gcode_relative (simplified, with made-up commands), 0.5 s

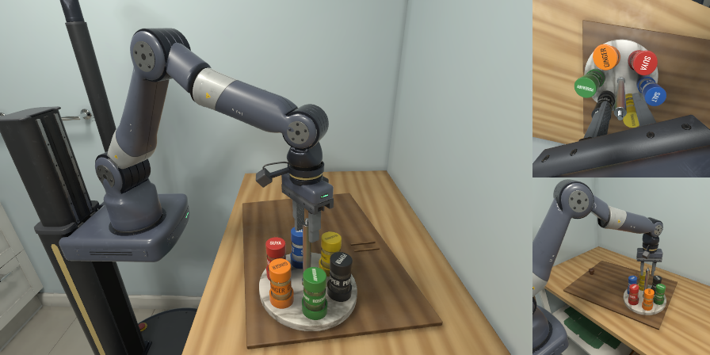R 562 -198 181, 1 0 -100, -57 82 -1, 40. Base. Camera 548 -725 556, -11 90 -43, 99 9 -6

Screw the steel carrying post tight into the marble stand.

G91 G1 X0.3 Y0.3 Z0.2 A-0.2 B0.6 C62.5 S39.8
